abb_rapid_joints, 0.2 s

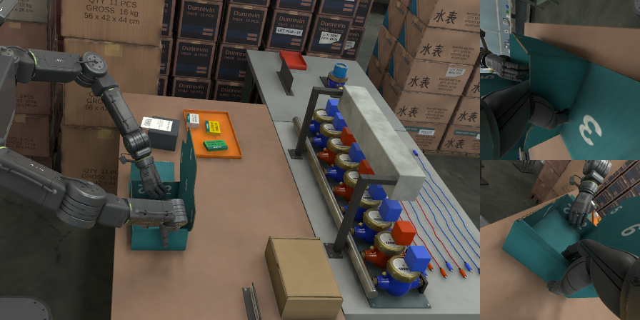R joints 79 27 -109 61 131 -47 -79, 581 -109 880, 5 -3 -100, 0 100 -3, 40, tips 13 18 105, 17 70 105, 4 71 105, -10 68 102, -24 90 84. L joints 76 40 -111 89 65 -19 -40, 570 127 855, 56 13 -82, 2 99 17, 0, tips 11 -30 105, 17 -41 103, 4 -40 105, -11 -39 102, -23 -40 92. Torso joints 789. Base. Camera 424 -1370 2053, 21 81 -55, 97 -14 18
T_ROB_R: MoveAbsJ [79.2,27.2,-109.2,60.8,131.4,-47.1,-78.9], vmax, fine, tool0;
T_ROB_R: g_MoveTo 40.3;
T_ROB_R: Set_thumb [12.9,17.7,105.0];
T_ROB_R: Set_index [17.5,70.0,105.4];
T_ROB_R: Set_middle [3.6,71.2,105.2];
T_ROB_R: Set_ring [-10.2,67.5,101.9];
T_ROB_R: Set_little [-23.8,90.3,84.2];
T_ROB_L: MoveAbsJ [75.6,39.6,-111.3,88.6,65.1,-19.0,-40.1], vmax, fine, tool0;
T_ROB_L: g_MoveTo 0.0;
T_ROB_L: Set_thumb [11.2,-30.0,104.8];
T_ROB_L: Set_index [16.6,-40.6,103.0];
T_ROB_L: Set_middle [4.1,-40.3,105.1];
T_ROB_L: Set_ring [-10.7,-38.6,102.0];
T_ROB_L: Set_little [-23.5,-40.0,91.7];
Set_torso [788.6];
Set_base [0.0,0.0,0.0];

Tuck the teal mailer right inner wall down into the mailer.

T_ROB_R: MoveAbsJ [79.3,26.9,-109.3,60.4,131.4,-47.2,-78.7], vmax, fine, tool0;
T_ROB_R: g_MoveTo 36.7;
T_ROB_R: Set_thumb [12.9,21.7,105.0];
T_ROB_R: Set_index [17.4,69.7,105.4];
T_ROB_R: Set_middle [3.6,71.6,105.3];
T_ROB_R: Set_ring [-10.6,66.9,102.0];
T_ROB_R: Set_little [-23.6,90.3,84.3];
T_ROB_L: MoveAbsJ [74.1,39.6,-110.7,88.0,62.2,-18.3,-38.9], vmax, fine, tool0;
T_ROB_L: g_MoveTo 0.2;
T_ROB_L: Set_thumb [15.0,-50.9,96.5];
T_ROB_L: Set_index [17.1,-36.8,102.0];
T_ROB_L: Set_middle [4.2,-35.2,102.3];
T_ROB_L: Set_ring [-9.8,-36.4,100.8];
T_ROB_L: Set_little [-23.4,-39.9,91.7];
Set_base [-0.1,0.0,0.0];
